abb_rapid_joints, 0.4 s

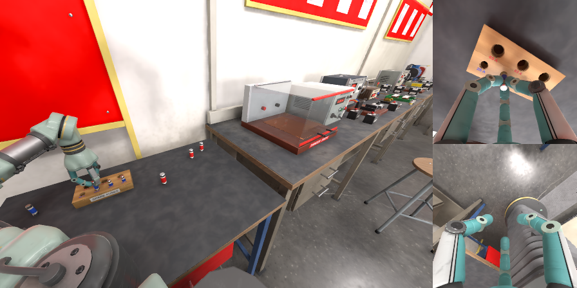R joints 135 42 -126 118 -88 87 38, 422 -207 960, 0 -1 -100, -100 3 0, 50, tips 0 -33 146, 29 16 147, -28 17 147. L joints 93 119 -82 91 -135 124 -31, 122 718 873, 0 0 -100, 75 67 0, 8, tips 0 9 146, 10 -6 146, -12 -7 146. Torso joints 244. Base. Head 40 30. Camera 101 69 1304, 66 55 -51, 64 -77 0
T_ROB_R: MoveAbsJ [134.9,41.7,-125.9,117.5,-88.2,87.5,37.7], vmax, fine, tool0;
T_ROB_R: g_MoveTo 49.7;
T_ROB_R: Set_thumb [0.0,-32.7,146.3];
T_ROB_R: Set_index [28.5,16.4,146.8];
T_ROB_R: Set_middle [-28.4,16.7,146.9];
T_ROB_L: MoveAbsJ [93.4,119.4,-82.1,90.8,-135.3,124.3,-30.5], vmax, fine, tool0;
T_ROB_L: g_MoveTo 7.7;
T_ROB_L: Set_thumb [0.0,9.3,145.7];
T_ROB_L: Set_index [10.2,-6.3,145.8];
T_ROB_L: Set_middle [-12.2,-7.4,145.7];
Set_torso [243.5];
Set_base [0.0,0.0,0.0];
Set_head [39.9,30.0];

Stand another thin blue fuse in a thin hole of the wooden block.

T_ROB_R: g_MoveTo 49.8;
T_ROB_R: Set_index [28.3,16.1,146.0];
T_ROB_R: Set_middle [-29.1,16.7,146.1];
T_ROB_L: MoveAbsJ [94.9,119.6,-84.7,90.9,-134.8,122.3,-29.5], vmax, fine, tool0;
T_ROB_L: g_MoveTo 6.4;
T_ROB_L: Set_thumb [0.0,-7.5,135.8];
T_ROB_L: Set_index [-12.8,6.8,129.9];
T_ROB_L: Set_middle [11.6,4.9,129.7];
Set_base [-0.1,-0.1,0.0];
